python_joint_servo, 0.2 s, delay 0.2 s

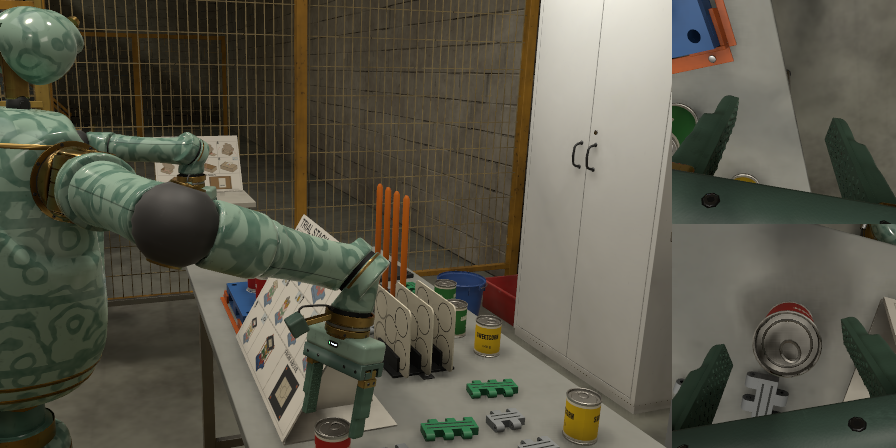R joints 83 105 -99 106 117 -97 32, 230 -572 90, -21 0 -98, 1 100 0, 82. L joints 91 37 -87 92 120 -109 127, 514 187 159, 1 0 -100, -61 79 0, 66. Torso joints 363. Base. Camera -359 -1138 563, 70 67 -23, 69 -72 1
right.servo_j([1.447, 1.828, -1.724, 1.850, 2.045, -1.693, 0.553])
right.gripper.move(0.082)
left.servo_j([1.583, 0.645, -1.524, 1.607, 2.099, -1.899, 2.224])
left.gripper.move(0.066)
torso.move(0.363)
base.move(0.000, 0.000, 0.000)

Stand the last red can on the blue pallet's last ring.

right.servo_j([1.415, 1.780, -1.801, 1.812, 1.968, -1.542, 0.497])
